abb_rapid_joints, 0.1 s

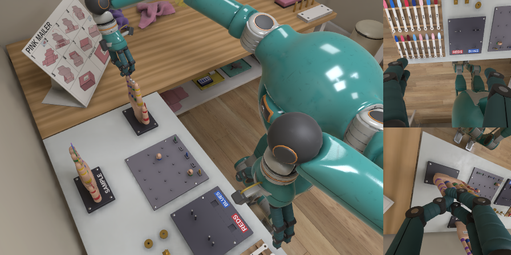R joints 112 89 -78 83 -61 96 85, 509 -368 207, -10 26 -96, -44 85 28, 0, tips 0 2 141, 12 5 145, -12 -6 141. L joints 127 87 -67 112 -61 107 -30, 411 254 302, 0 0 -100, 0 -100 0, 126, tips 0 75 145, 12 -74 147, -12 -74 147. Torso joints 399. Base. Camera 641 397 851, -28 -55 -79, -90 44 1
T_ROB_R: MoveAbsJ [112.3,88.9,-77.6,82.7,-60.6,96.2,84.6], vmax, fine, tool0;
T_ROB_R: g_MoveTo 0.0;
T_ROB_R: Set_thumb [0.0,2.4,140.8];
T_ROB_R: Set_index [11.5,4.8,145.5];
T_ROB_R: Set_middle [-11.5,-6.2,141.0];
T_ROB_L: MoveAbsJ [126.9,86.5,-67.0,112.4,-61.0,106.9,-29.8], vmax, fine, tool0;
T_ROB_L: g_MoveTo 126.1;
T_ROB_L: Set_thumb [0.0,75.1,145.4];
T_ROB_L: Set_index [11.5,-74.0,146.6];
T_ROB_L: Set_middle [-11.5,-74.0,146.6];
Set_torso [399.5];
Set_base [0.0,0.0,0.0];

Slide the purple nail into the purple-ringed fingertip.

T_ROB_R: MoveAbsJ [112.3,88.8,-77.5,82.4,-60.7,95.9,84.3], vmax, fine, tool0;
T_ROB_R: Set_thumb [0.0,-7.6,142.3];
T_ROB_R: Set_index [11.5,7.9,144.5];
T_ROB_R: Set_middle [-11.5,7.9,144.5];
T_ROB_L: MoveAbsJ [126.8,86.5,-67.0,112.3,-61.1,106.9,-29.9], vmax, fine, tool0;
Set_base [0.1,-0.1,0.0];
